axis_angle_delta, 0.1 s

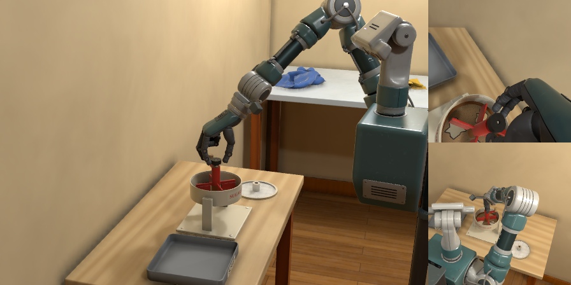R 492 75 191, 0 0 -100, 83 56 1, 31, tips 15 23 124, 24 70 126, 6 70 126, -10 40 66, -21 39 59. Base. Camera -151 1510 826, 39 -85 -35, -91 -41 0

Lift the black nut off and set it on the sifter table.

position: 0.1 0.0 0.0; rotation: 0.00 0.00 -1.00 18.9; gripper: 3.1; thumb: -0.1 0.0 0.0; middle: 0.0 0.0 0.0; ring: 0.0 0.0 0.0; little: 0.0 0.1 -0.1
base: 0.0 0.0 0.0
